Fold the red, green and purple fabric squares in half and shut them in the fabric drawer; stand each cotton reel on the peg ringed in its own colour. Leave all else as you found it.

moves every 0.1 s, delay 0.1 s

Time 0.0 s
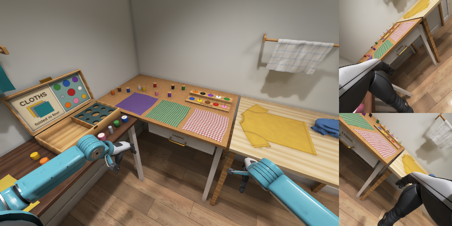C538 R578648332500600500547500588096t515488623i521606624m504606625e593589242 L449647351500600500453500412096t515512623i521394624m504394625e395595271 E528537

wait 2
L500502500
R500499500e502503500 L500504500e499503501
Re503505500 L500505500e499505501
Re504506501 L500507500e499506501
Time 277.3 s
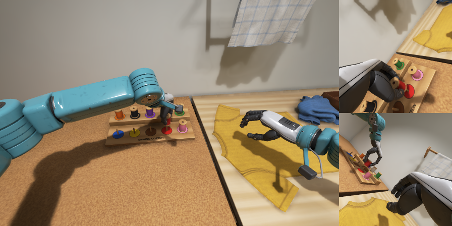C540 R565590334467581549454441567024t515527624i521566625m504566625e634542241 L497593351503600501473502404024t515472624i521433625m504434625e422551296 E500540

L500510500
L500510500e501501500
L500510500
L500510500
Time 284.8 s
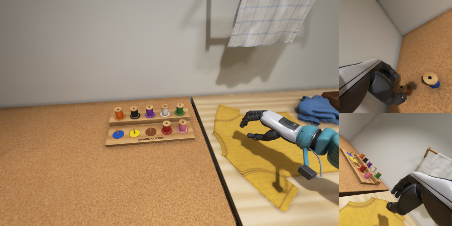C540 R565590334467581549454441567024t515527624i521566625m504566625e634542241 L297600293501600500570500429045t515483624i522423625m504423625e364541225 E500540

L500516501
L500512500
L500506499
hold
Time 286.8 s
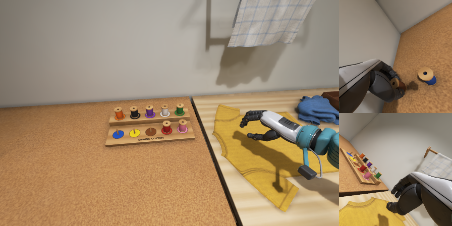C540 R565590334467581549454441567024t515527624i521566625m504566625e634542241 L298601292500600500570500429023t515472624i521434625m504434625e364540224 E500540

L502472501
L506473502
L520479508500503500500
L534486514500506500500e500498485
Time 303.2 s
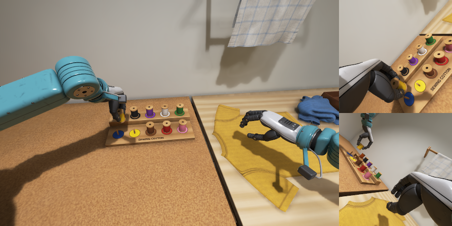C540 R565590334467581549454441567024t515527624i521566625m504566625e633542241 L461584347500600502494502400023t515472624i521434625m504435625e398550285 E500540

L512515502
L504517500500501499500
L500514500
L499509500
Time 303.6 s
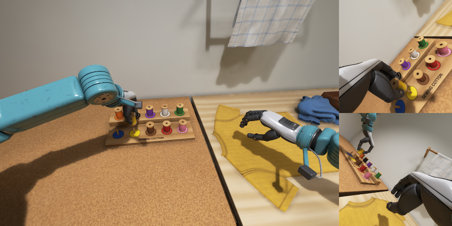C540 R565590334467581549454441567024t515527624i521566625m504566625e634542241 L466591348500600502493502400023t515472624i521434625m504435625e400553286 E500540

L499505500
hold
L500500500
hold
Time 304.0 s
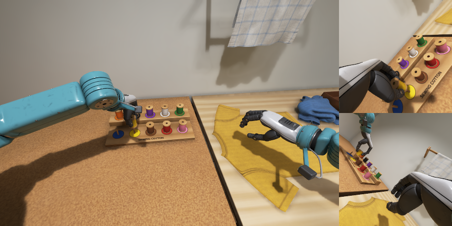C540 R565590334467581549454441567024t515527624i521566625m504566625e634542241 L465592348500600503493503400023t515472624i521434625m504435625e400554286 E500540

hold
L500502500500500501500
L500504500
L500507500
L500509500
L500510500
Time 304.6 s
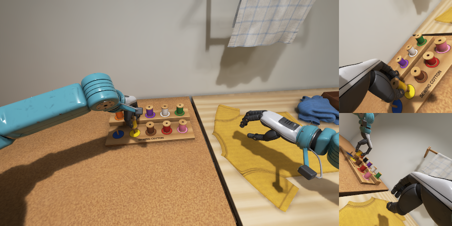C540 R565590334467581549454441567024t515527624i521566625m504566625e634542241 L465595348499600503493503400023t515472624i521434625m504435625e400555286 E500540

L500510500
L500510500
L499510500
L500511500
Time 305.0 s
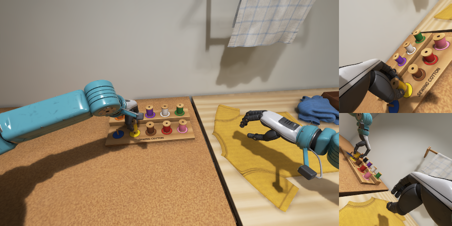C540 R565590334467581549454441567024t515527624i521566625m504566625e634542241 L465599348499600503493502400023t515472624i521434625m504435625e400557285 E500540

L500510500
L500508500
L500506500
Lt500489498
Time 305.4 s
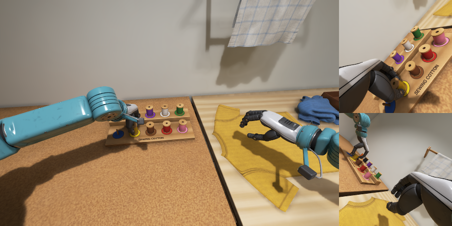C540 R565590334467581549454441567024t515527624i521566625m504566625e634542241 L465603348499600503493503400023t515472624i521434625m504435625e400559285 E500540

L500501500
hold
hold
Lt501491498i499507498m500502499
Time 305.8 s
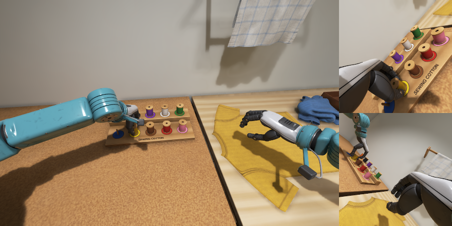C540 R565590334467581549454441567024t515527624i521566625m504566625e634542241 L465603348499600503493503400023t515472624i521434625m504435625e400559285 E500540

Lt500497500i500502500m500501500
Lt500501500i500499500m500499500
Lt500501500i500499500m500499500
Lt500502500i500498500m500498500
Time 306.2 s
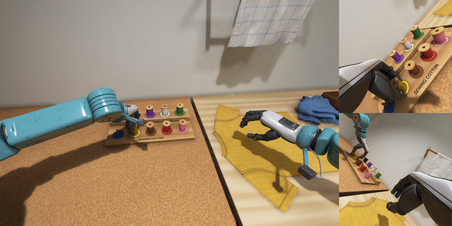C540 R565590334467581549454441567024t515527624i521566625m504566625e634542241 L465603348499600503493502400026t515474625i521433626m504434625e400559285 E500540

Lt500502500i500498500m500497500
Lt500506500i500494500m500494500
Lt500508500i500492500m500491500
hold
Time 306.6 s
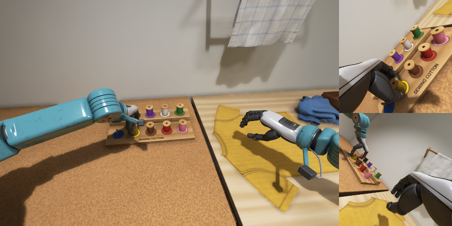C540 R565590334467581549454441567024t515527624i521566625m504566625e634542241 L465603348499600503493503400037t515479625i521427626m504428625e400559285 E500540

hold
hold
hold
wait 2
L500495500
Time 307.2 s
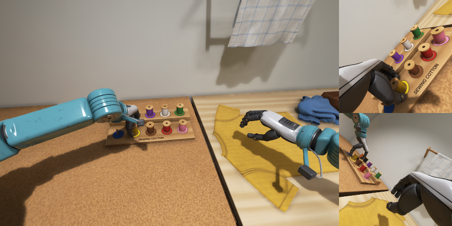C540 R565590334467581549454441567024t515527624i521566625m504566625e634542241 L465603348499600503493503400044t514482624i521423626m504424625e400559285 E500540

L500490500
L500484500499500500500e499489503
L500480501
L500478501499500499500
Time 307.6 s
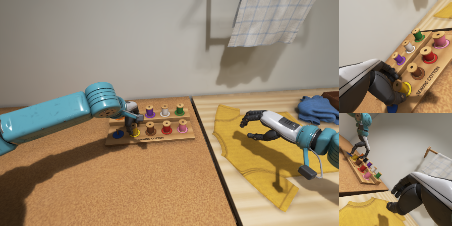C540 R565589333467581549454442567024t515527624i521566625m504566625e634542241 L465597348499600502493502400044t514483624i521423626m504424625e400555286 E500540

L498478500t501501500
L491479498499499500500
L483481496499497500500
L469488493499496500500
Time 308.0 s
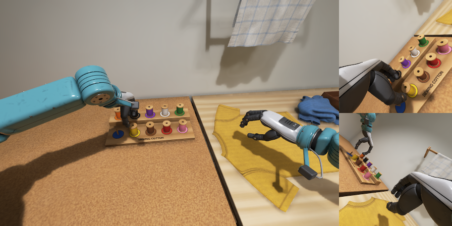C540 R565589333467581549454441567024t515527624i521566625m504566625e634542241 L461588347500600501495501400045t515483624i521423626m504424625e398552285 E500540

L457495490499495500500
L452499488499494500500e468495473
L452500488500493500500e469494471
L452500488500493500500
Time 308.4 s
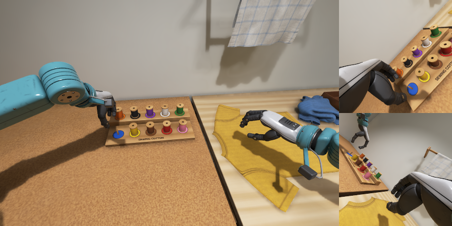C540 R565589334467581549454441567024t515527624i521566625m504566625e634542241 L442587343500600500503500400045t515483624i521423626m504424625e385550274 E500540

L451501488499494500500
L451500488499494500500
L452500488500493501500
L452500488500493501500
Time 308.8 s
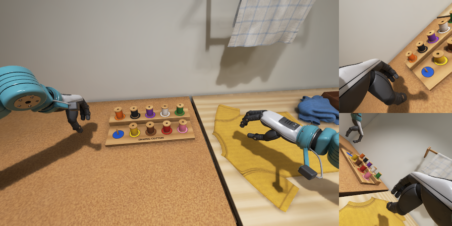C540 R565589334467581549454441567024t515527624i521566625m504566625e634542241 L421587337500600500513500401045t515483624i521423626m504424625e374548260 E500540

L452500489500494500500
L451500489500494500500
L452500488500494500500
L452500488500493500500
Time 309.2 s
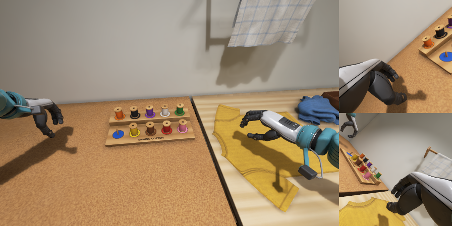C540 R565589334467581549454441567024t515527624i521566625m504566625e634542241 L400587332500600500522500402045t515483624i521423626m504424625e368545246 E500540

L452501487500493500500
L452501485500494500500
L453502483500494500500
L454502482500493500500
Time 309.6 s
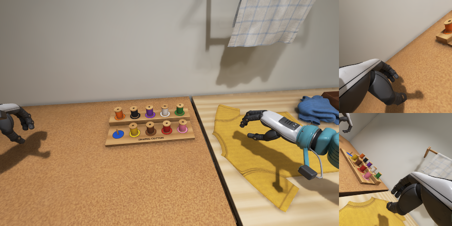C540 R565589334467581549454441567024t515527624i521566625m504566625e634542241 L380587326501600500531500405045t515483624i521423626m504424625e365541233 E500540

L454502482500493501500
L454502482500493501500
L454503482499494500500
L454503482500494500500
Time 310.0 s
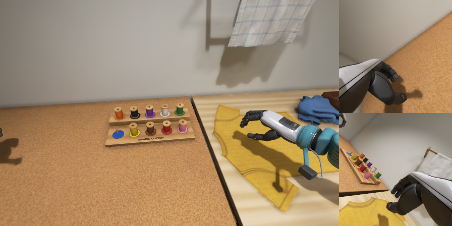C540 R565589334467581549454441567024t515527624i521566625m504566625e634542241 L360588318500600500540500409045t515483624i521423626m504424625e364537223 E500540

L454502482500493500500e500497484
L454502481500493500500e501498486
L454502482500494500500e501498489
L454503482500494501500e500499494
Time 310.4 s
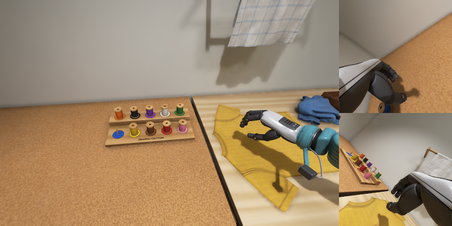C540 R565589333467581549454441567024t515527624i521566625m504566625e634542241 L340589310501600500549500413045t515483624i521423626m504424625e364536217 E500540

L454503482500493501500
L454504482500493500500
L457508483500493500500
L471513488
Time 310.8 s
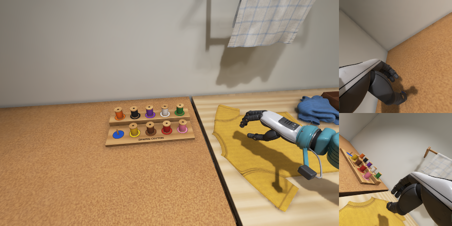C540 R565590334467581549454441567024t515527624i521566625m504566625e634542241 L321592302501600500557500418045t515483624i521423626m504424625e364536217 E500540

L485516494
L494518498
L499520499
L500520500
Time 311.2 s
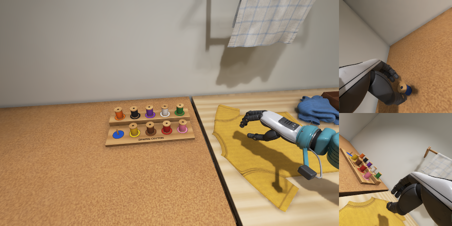C540 R565590334467581549454441567024t515527624i521566625m504566625e634542241 L317599301500600500558500419045t515483624i521423626m504424625e364537218 E500540

L500519500
L500516500
L500511500
L500506500
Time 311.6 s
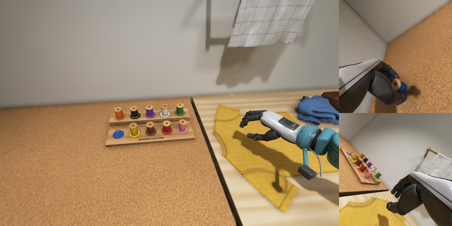C540 R565590334467581549454441567024t515527624i521566625m504566625e634542241 L317606301500600500558500419045t515483624i521423626m504424625e364538220 E500540

hold
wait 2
Lt500494500i500507500m500505501
Lt500488500i500512500m500510501
Lt500488500i500513500m500512500
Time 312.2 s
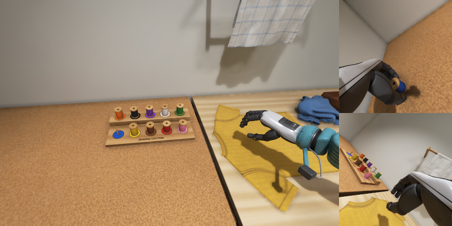C540 R565590334467581549454441567024t515527624i521566625m504566625e634542241 L317607301500600500558500419039t515481625i521427626m504426625e364538220 E500540

Lt500490500i500507500m500506500
Lt500501500m500503500
Lt500497498i500504498m500501499
Lt500492498i500506498m500503499
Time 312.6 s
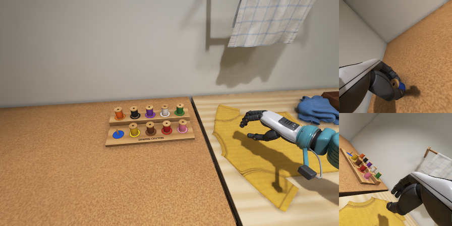C540 R565590334467581549454441567024t515527624i521566625m504566625e634542241 L317606301500600500558500419025t515474625i521435626m504434626e364538220 E500540

Lt501488497i500507498
Lt501488497m500503499
Lt501488497i499509498m501505498
Lt501488497
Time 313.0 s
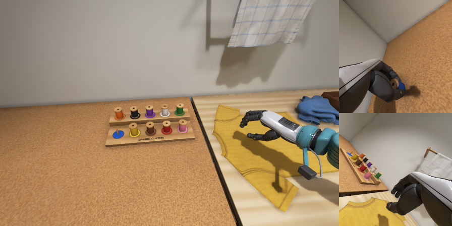C540 R565590334467581549454441567024t515527624i521566625m504566625e634542241 L317606301500600500558500419022t515472624i522436625m504434626e364538220 E500540

hold
hold
L500494500t501487497
L500488500
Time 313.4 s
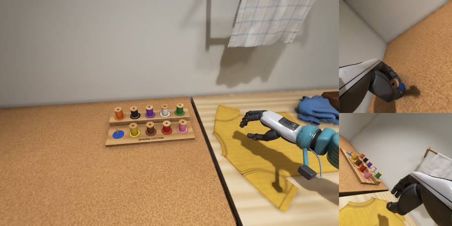C540 R565590334467581549454441567024t515527624i521566625m504566625e634542241 L317606301500600500558500419022t515472624i521437626m504434625e364538220 E500540

L500480500
L501475500
L502473500
L504474502
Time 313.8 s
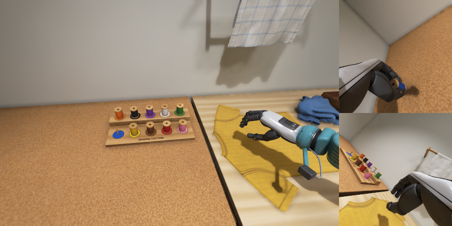C540 R565590334467581549454441567024t515527624i521566625m504566625e634542241 L317597301500600500558500419022t515472624i521437626m504434625e364537218 E500540

L516478507500502500500
L531484512500505500500
L541490516500507500500
L545495517500508500500
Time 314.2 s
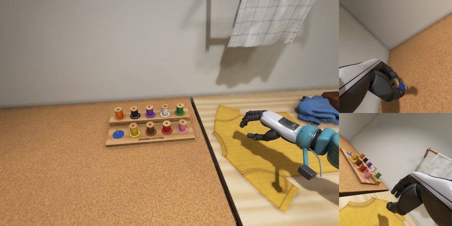C540 R565590334467581549454441567024t515527624i521566625m504566625e634542241 L326589304500600501554501416022t515472624i521437626m504434625e364535216 E500540

L546498518499508500500e499505504
L546497518500508499500
L547496519500507499500
L546497517500507500500
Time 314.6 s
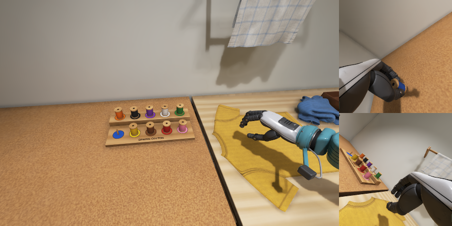C540 R565590334467581549454441567024t515527624i521566625m504566625e634542241 L346587312500600500544500410022t515472624i521437626m504434625e364537218 E500540

L546497518500508500500
L546497518500508499500
L547497518500508499500
L546498518500508500500
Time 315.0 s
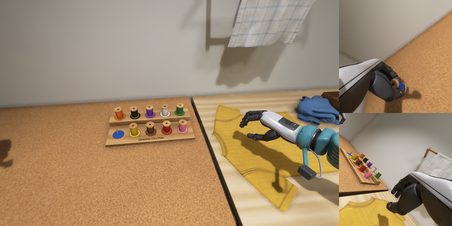C540 R565590334467581549454441567024t515527624i521566625m504566625e634542241 L366586320500600500534500406022t515472624i521437626m504434625e364539226 E500540

L546497517500508500500
L547498517500508499500
L547498516500508500500
L548499515500507500500
